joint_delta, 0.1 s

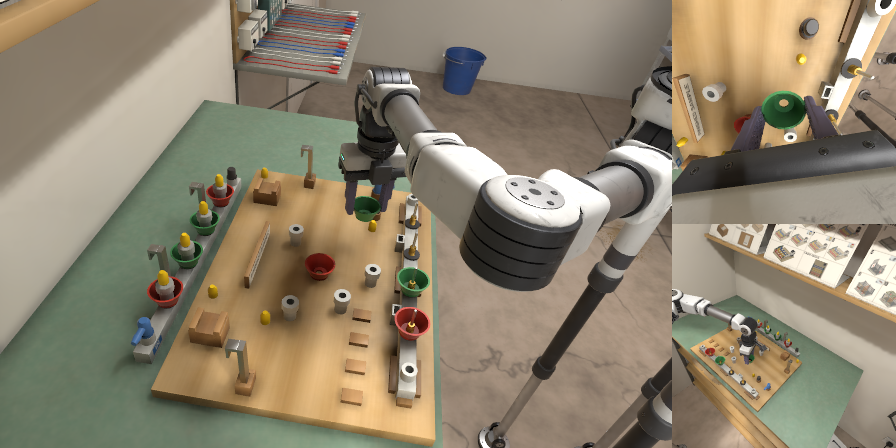R joints -51 96 91 124 87 86 -5, 635 -74 120, 1 0 -100, -92 -38 -1, 53. Torso joints 653. Base. Camera 638 628 652, 5 -77 -64, -99 -14 9

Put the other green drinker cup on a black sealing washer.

R440515471585472508474491
